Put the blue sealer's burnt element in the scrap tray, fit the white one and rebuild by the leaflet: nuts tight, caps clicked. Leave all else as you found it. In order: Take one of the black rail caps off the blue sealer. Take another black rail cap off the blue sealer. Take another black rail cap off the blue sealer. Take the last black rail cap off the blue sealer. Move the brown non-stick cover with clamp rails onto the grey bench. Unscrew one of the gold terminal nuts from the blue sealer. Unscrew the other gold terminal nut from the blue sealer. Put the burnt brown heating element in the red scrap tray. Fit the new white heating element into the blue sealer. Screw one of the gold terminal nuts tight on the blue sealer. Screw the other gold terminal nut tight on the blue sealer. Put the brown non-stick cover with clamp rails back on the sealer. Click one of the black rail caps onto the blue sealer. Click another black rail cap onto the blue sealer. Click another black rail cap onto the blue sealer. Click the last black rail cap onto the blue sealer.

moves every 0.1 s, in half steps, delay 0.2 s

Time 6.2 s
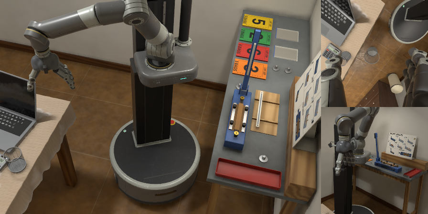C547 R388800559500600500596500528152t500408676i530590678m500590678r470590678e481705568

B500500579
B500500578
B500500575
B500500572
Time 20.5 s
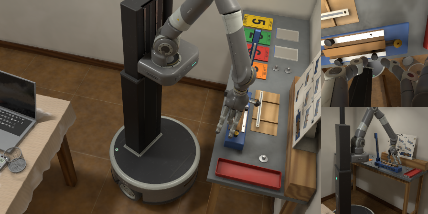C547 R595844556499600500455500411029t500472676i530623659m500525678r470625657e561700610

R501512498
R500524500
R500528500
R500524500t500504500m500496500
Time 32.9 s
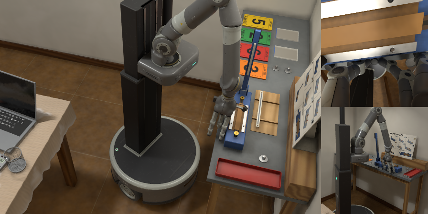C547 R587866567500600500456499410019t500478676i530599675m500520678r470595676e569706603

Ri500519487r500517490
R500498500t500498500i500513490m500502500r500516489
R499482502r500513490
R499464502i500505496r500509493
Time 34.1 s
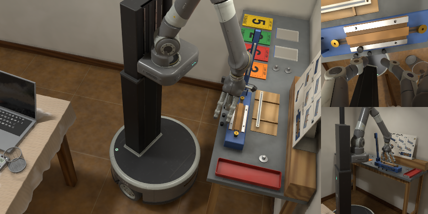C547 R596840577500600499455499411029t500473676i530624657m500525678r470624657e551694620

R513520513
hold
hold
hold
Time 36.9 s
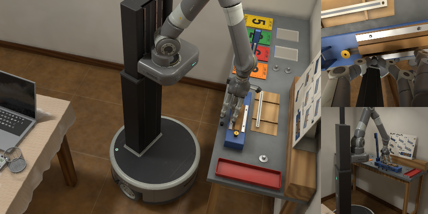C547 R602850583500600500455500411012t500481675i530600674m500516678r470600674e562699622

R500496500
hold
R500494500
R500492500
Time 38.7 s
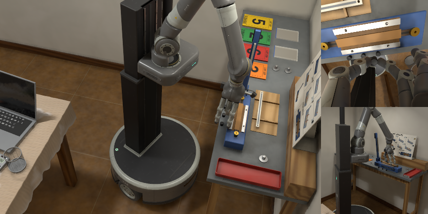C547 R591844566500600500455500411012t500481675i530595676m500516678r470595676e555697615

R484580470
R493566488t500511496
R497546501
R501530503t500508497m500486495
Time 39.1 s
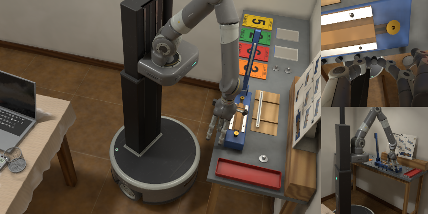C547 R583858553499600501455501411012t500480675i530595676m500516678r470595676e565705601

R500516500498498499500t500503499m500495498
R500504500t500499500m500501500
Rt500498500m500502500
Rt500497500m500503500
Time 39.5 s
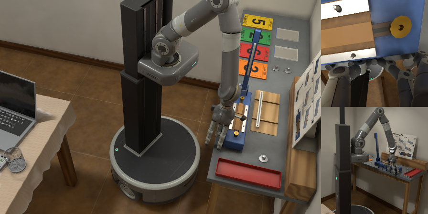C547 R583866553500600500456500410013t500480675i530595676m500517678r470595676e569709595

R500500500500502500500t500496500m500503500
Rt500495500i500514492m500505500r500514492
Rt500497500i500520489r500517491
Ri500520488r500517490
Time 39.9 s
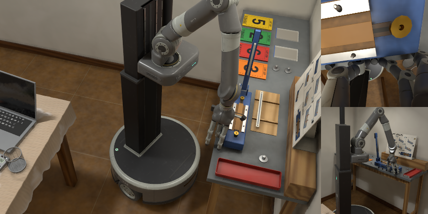C547 R583866553500600500455500411020t500477676i530595676m500520678r470595676e569709596

R500498500i500516489r500514490
R500484500i500511492r500513490
R500466500500496500500i500507494
R500452500498478499500i500503497r500506496
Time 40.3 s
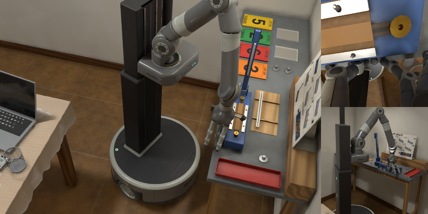C547 R583866553500600500455500411026t500474676i530617663m500524679r470614665e569708596

R502446501498458496500i500503498r500503498
R505442496498444496500i500503497
R510444492498440499500i500503497
R520468487498454499500
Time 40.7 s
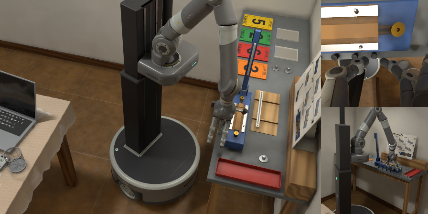C547 R583856553502600499471499404026t500474676i530621660m500524679r470624657e561702601

R528492482499472497500
R519502489500488500500
R507502497
R502500501500500500500
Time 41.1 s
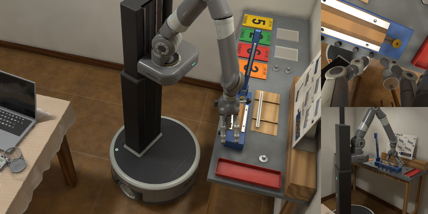C547 R587849550504600498505498400026t500474676i530624657m500524679r470625657e555699601

R500500500
Rt500499501
Rt500490504m500509503
Rt500469507m500531505
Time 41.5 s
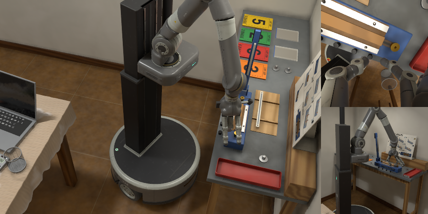C547 R588849550504600498507498400027t500474676i530624657m500524679r470625657e556699601

Rt500448503m500551502
Rt500444497m500554497
Rt500461494m500537494
Rt500479493
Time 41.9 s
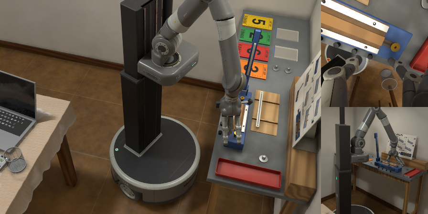C547 R588849550504600498507498400082t500448683i530624657m500554684r470625657e556699601

Rt500491496
hold
R500498500t500502499m500497500
R503494499t500511500m500488500
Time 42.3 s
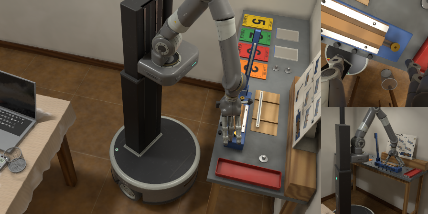C547 R588849550504600498507498400152t500410677i530624657m500590678r470625657e556699601

R507488500500498500500t500511500
R512488500500490500500t500510499m500490499
R516490501501484498500t500508499m500490499
R522492500499480497500t500507500m500489500
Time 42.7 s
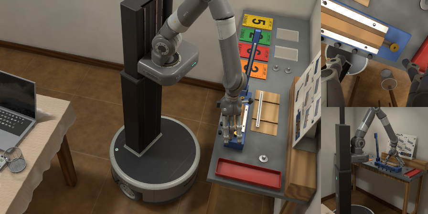C547 R589848550504600498507498400138t500417677i530624657m500579679r470625657e556699602

R525494502499474497500t500506500m500488500
R526496505499468497500t500507500m500488500
R526496507499464497500t500507499m500488500
R524498506499462497500t500508499m500488500
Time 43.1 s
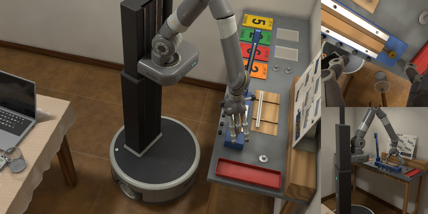C547 R593846550506600499523498403117t500426676i530624657m500567678r470625657e555699601

R522498510499462497500t500508500m500488500
R522500514501462498500t500509500m500488495
R521500516502460497500t500509500m500488490
R518500516502460497500t500510500m500486483
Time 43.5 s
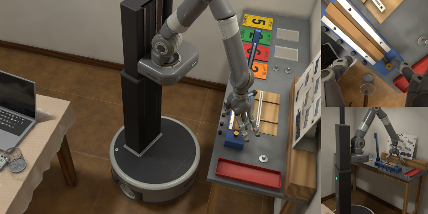C547 R599845552507600500550496413093t500435676i530624657m500552678r470625657e554699600

R515500517501462496500t500510500m500489487
R513500520501462496500t500510499m500490493
R512500522502462497500t500511492m500490498
R511502524503462499500t500512487m500494499
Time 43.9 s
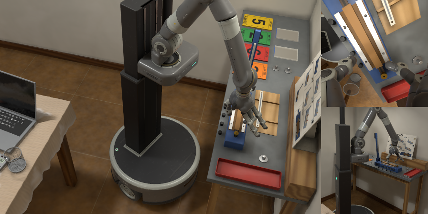C547 R603845556509600503574496432065t500445676i530624657m500533662r470625657e554699598

R510504525501464498500t500512484m500495500
R507506526502468497500t500512488m500497500
R504508524504472498500t500509494
R501512520503478499500t500507498
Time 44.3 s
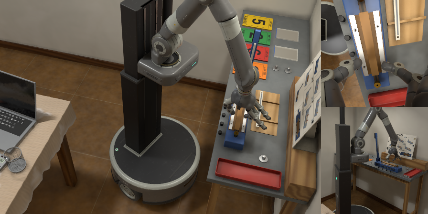C547 R606846561509599507590495457041t500461664i530624657m500525660r470625657e553699596

R502514518501486498500t500505500
R501514513500492500500t500505501
R499514504500498500500t500504500m500498499
R500510500t500505499i500496504m500494498r500497502
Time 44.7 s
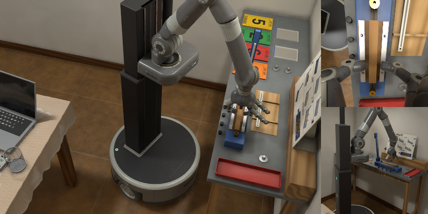C547 R606848566509599510596494473029t500471657i530624657m500523660r470625657e553700595

Rt500500499i500501500m500499500r500500499
Rt500502499i500498502m500496498r500499501
Rt500500501i500502498m500503501r500503498
R500502500
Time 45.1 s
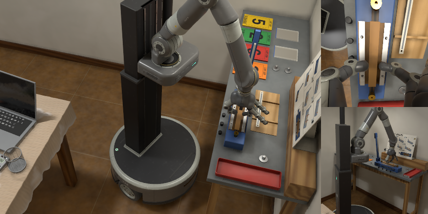C547 R606850567509599510596494474021t500475657i530623658m500520659r470622659e555701594

R500510500i500502498
R499518502
R502522501i500503497
R500520500t500505500i500502498m500496500
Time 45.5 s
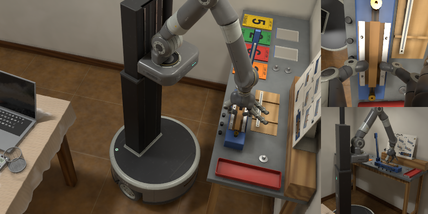C547 R606851567509599510596494474023t500475658i530623659m500522660r470624657e555701593

R500512500t500506500m500495500
R500504500500498500500
R500500500500500500500t500499500m500495500
R500500500500504500500t500499500m500499500
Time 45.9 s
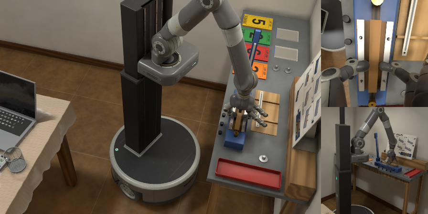C547 R606855567509599510596494474018t500478658i530622660m500519660r470624657e558703591

R500500500500502500500t500501499i500501499m500496498r500498501
Ri500497502r500494505
R500500500500498500500t500504498i500495504m500495498r500493506
Ri500495504r500495504
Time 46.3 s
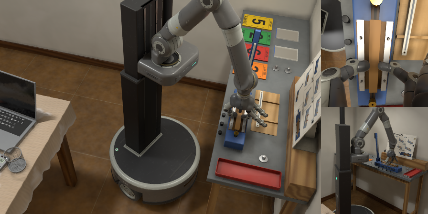C547 R606855567509599510596494473016t500478658i530621660m500517660r470623658e558703591

Ri500497502r500496503
Ri500497502r500495503
Ri500497502r500495503
Rr500494504
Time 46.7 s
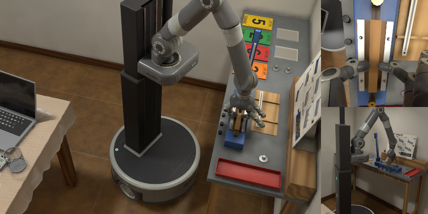C547 R606855567509599510596494474015t500478658i530612668m500517660r470614666e558703591

Rr500492505
R500498500
hold
R500496500
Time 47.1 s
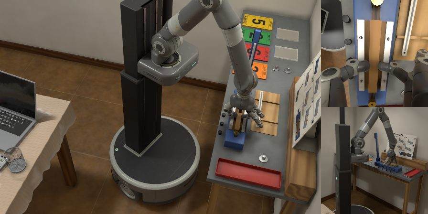C547 R606855567509599510596494474015t500478658i530606671m500517660r470606671e557703591

R500494500t500504498i500502499m500494497r500498501
R500488500
R500480500
R500476500r500498501
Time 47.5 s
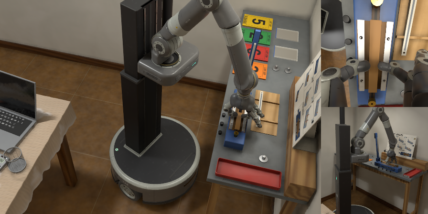C547 R606854567509599510596494474015t500478658i530606672m500517660r470602673e557703592

R503476499
R518474495500494500500
R534476489500486500500
R551484481500468500500
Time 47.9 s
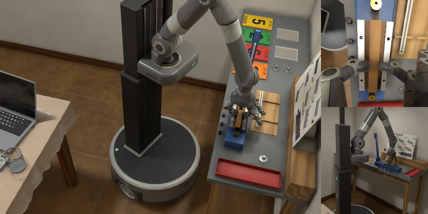C547 R607850567509599510596494474015t500478658i530608670m500517660r470600674e554701594

R560492474500450500500e535524480
R557496471500440500500
R551498469500438500500
R545500465500436500500
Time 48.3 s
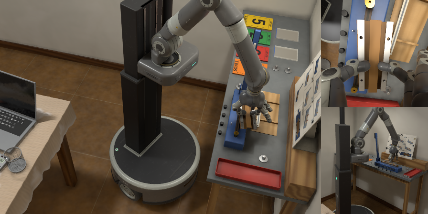C547 R617846563506599512600494498015t500478658i530608670m500517660r470600675e559703592

R541500462500436500500
R538500460500436500500
R534500458498434499500
R532502454498436499500
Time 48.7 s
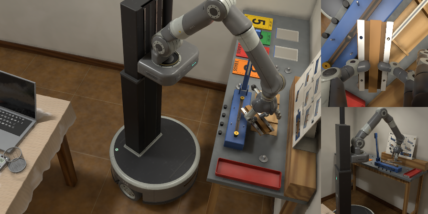C547 R627846555499599514589495545015t500479658i530608670m500517660r470600675e565711584

R530508450500438500500
R524522449500440500500
R520536451500446500500
R513554465498464499500
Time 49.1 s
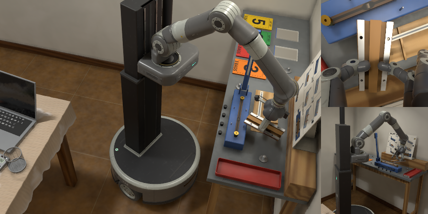C547 R634847545493599511556495582015t500479658i530608670m500517660r470600675e570719576

R505568484498482499500
R501562496
R501542498498498499500
R500518500
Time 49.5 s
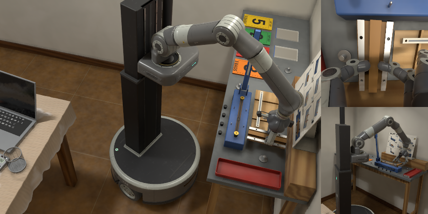C547 R637858538489599509530494595015t500479658i530608670m500517660r470600675e575730569

R499504502
hold
hold
R500504500502502501500
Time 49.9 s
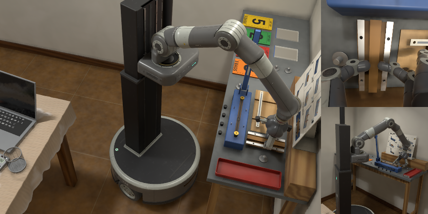C547 R637864537489599508529495596015t500479658i530608670m500517660r470600675e577733568

R500510500
R501514498
R500512500
R500512500
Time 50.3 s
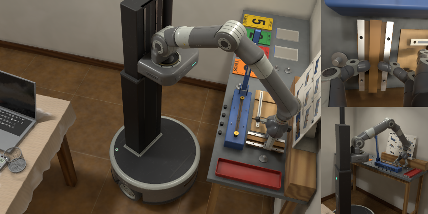C547 R637865537489599509530494595015t500479658i530608670m500517660r470600675e577734567

R500512500t500503499m500495498r500499500
Rt500501499m500498499r500499500
R499506502t500499500m500501500r500499501
R499504502499500502500t500498500m500503500
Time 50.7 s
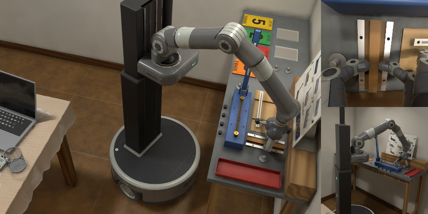C547 R637868537489599510530494595015t500479658i530608670m500517660r470601674e578736567

Rt500496500m500504500
Rt500498500
Rr500498501
hold
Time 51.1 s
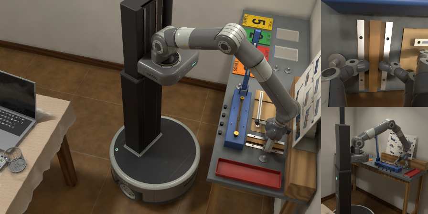C547 R637868537490599510530493595019t500477658i530608670m500519660r470602674e577736566

R501504503
Rr500497501
R499502504499498502500r500496502
hold
R499504502496502502500
Rr500497502
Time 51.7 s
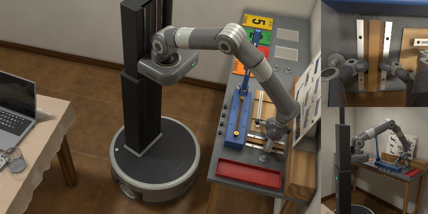C547 R637868538490599511529493595022t500476658i530608670m500521660r470601674e577736566

Rr500496502
hold
hold
R499488502t500497500i500506496m500504500r500503498
R497468501i500508494r500511493
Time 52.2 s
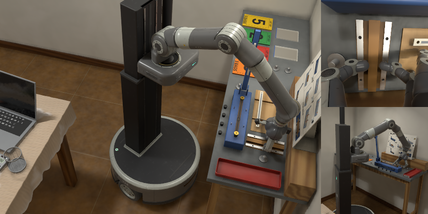C547 R637868538490599510530493595022t500476658i530608670m500521660r470601674e577736566

R493444500499500502500t500498500i500508494m500503500r500517489
R483428501i500508494r500516489
R462426499499508502500i500509492r500513490
R442434501499520502500i500508493r500509493
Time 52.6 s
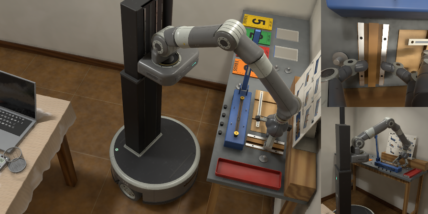C547 R636861538490599510530494595027t500473658i530615666m500524660r470610668e575732568

R445456500500548500500
R460480500500576500500
R471496500498588499500e486474522
R474498500498590499500e490474527
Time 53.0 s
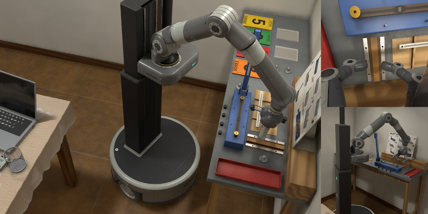C547 R626847538492599510547495588028t500473658i530624658m500525660r470624658e566719572

R475496503497588501500
R476498501497588501500
R478500500497590501500
R477500502497590501500
